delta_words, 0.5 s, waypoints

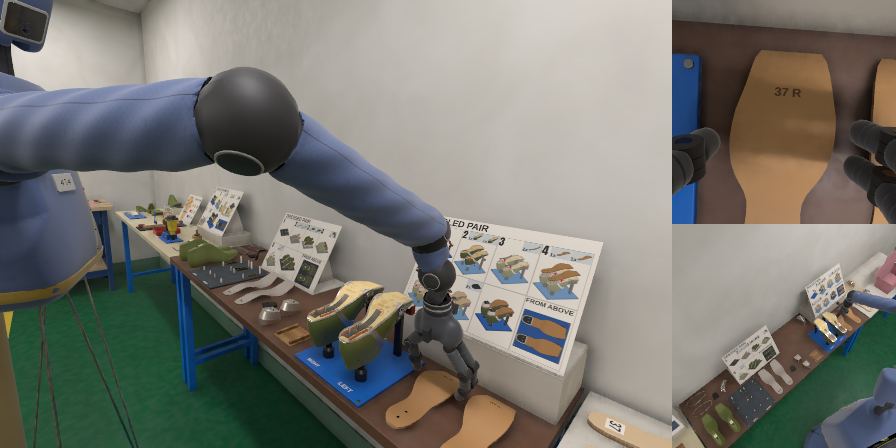R 254 489 691, 14 98 12, 66 0 -75, 99, tips 0 -62 177, 15 60 178, -15 60 178. Base. Camera 537, 1 19 98, 100 -3 0

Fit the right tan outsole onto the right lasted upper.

R right 2 down 16 away 2 tipaway 0 open 1t500500500i500500500m500500500 B500500500
